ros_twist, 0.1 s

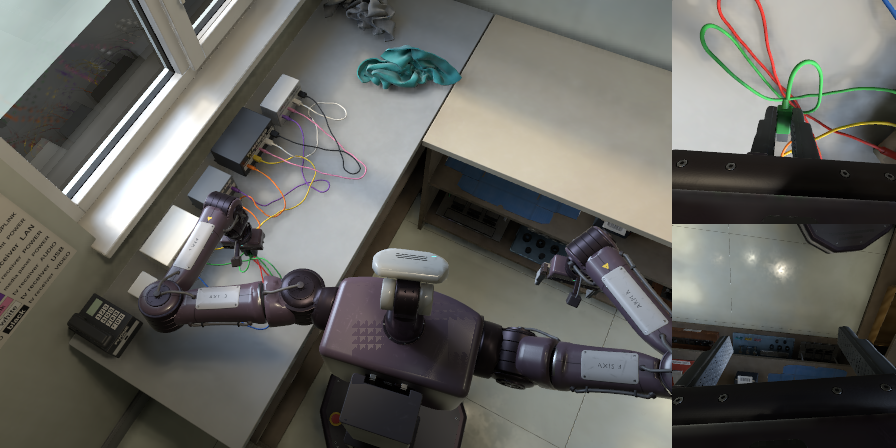R 328 -335 234, 0 0 -100, 0 100 0, 110. L 246 498 95, 1 0 -100, -23 97 0, 14. Base. Camera -222 -41 1561, 38 20 -90, 30 -95 -8

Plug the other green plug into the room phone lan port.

right_twist: {linear: {x: 0.000, y: 0.000, z: 0.000}, angular: {x: 0.00, y: 0.00, z: 0.00}}
right_gripper: {position: 0.110}
left_twist: {linear: {x: -0.214, y: 0.156, z: 0.003}, angular: {x: -0.02, y: 0.00, z: 0.71}}
left_gripper: {position: 0.000}
cmd_vel: {linear: {x: 0.000, y: 0.000}, angular: {z: 0.00}}
